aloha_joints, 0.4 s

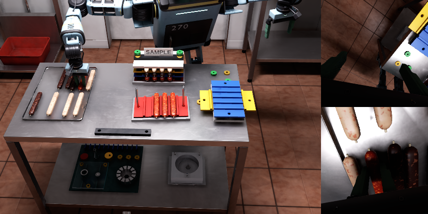R joints 101 111 -94 106 -90 74 10, 256 -630 22, -1 0 -100, -27 -96 0, 23. L joints 140 60 -88 102 108 -110 50, 452 343 292, 1 0 -100, 7 -100 0, 110. Torso joints 427. Base. Camera 1788 -500 1228, -71 14 -69, 22 98 -3
[2.437, 1.048, -1.532, 1.779, 1.882, -1.924, 0.864, 1.00, 1.769, 1.939, -1.639, 1.848, -1.565, 1.286, 0.181, 0.21, 0.427, 0.000, 0.000, 0.000]

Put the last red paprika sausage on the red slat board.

[2.436, 1.048, -1.532, 1.778, 1.882, -1.924, 0.863, 1.00, 1.819, 1.950, -1.575, 1.884, -1.558, 1.397, 0.209, 0.19, 0.427, 0.000, 0.000, 0.000]
